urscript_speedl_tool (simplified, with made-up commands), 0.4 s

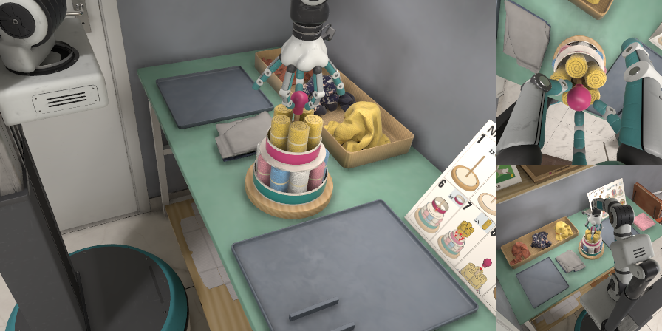R 133 512 849, 1 100 2, -6 2 -100, 50, tips 0 -32 146, 95 -31 142, 19 27 146, -19 27 146, -99 -32 140. Base. Camera 1574, 2 65 76, 100 -3 0

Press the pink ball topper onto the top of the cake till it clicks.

speedl(in_tool([-0.018, -0.001, -0.107, 0.00, 0.00, 0.00]), a=5)
rq_move(126)
set_thumb([0.000, -0.021, 0.000])
set_index([0.018, -0.008, -0.012])
set_middle([0.015, 0.019, 0.000])
set_ring([-0.016, 0.018, 0.000])
set_little([-0.012, -0.004, -0.011])
set_base([0.000, 0.000, 0.000])
